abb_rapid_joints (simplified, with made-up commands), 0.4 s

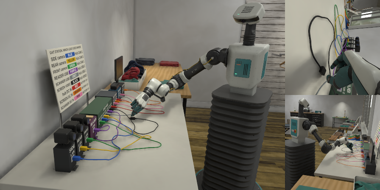R joints -2 51 109 25 -47 -23, 501 -489 839, 35 -57 -75, 85 53 0, 10, tips 15 29 124, 15 65 125, 7 44 74, -10 41 66, -22 40 59. Torso joints 283. Base. Camera 1481 283 1325, -78 -56 -28, -59 81 2
MoveAbsJ [-1.8,51.3,108.7,24.6,-47.4,-22.8], v10, fine, tool0;
g_MoveTo 10.2;
Set_thumb [15.1,29.2,123.8];
Set_index [15.1,65.1,125.2];
Set_middle [6.6,43.7,73.6];
Set_ring [-9.8,40.6,66.1];
Set_little [-21.7,39.6,59.1];
Set_torso [282.8];
Set_base [0.0,0.0,0.0];

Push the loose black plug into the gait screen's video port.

MoveAbsJ [-2.8,49.2,107.0,25.4,-44.4,-26.9], v60, fine, tool0;
g_MoveTo 16.4;
Set_thumb [15.2,24.8,123.8];
Set_index [15.1,68.6,125.2];
Set_middle [6.6,43.7,74.7];
Set_ring [-9.9,40.6,66.2];
Set_little [-21.6,39.6,59.2];
Set_base [0.2,-0.2,0.0];
